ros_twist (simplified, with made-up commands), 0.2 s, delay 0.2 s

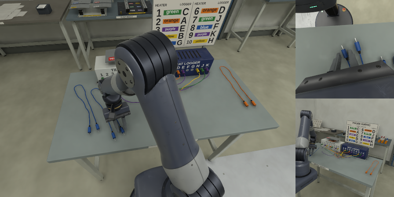R 366 227 24, -34 -9 -94, -26 97 0, 25. Base. Head -9 50. Camera 17 161 648, 63 -11 -77, -15 -99 1

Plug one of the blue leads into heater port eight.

twist: {linear: {x: 0.000, y: 0.000, z: 0.000}, angular: {x: 0.00, y: 0.00, z: 0.00}}
gripper: {position: 0.025}
cmd_vel: {linear: {x: 0.000, y: 0.000}, angular: {z: 0.00}}
head: {pan: 0.00, tilt: 0.00}
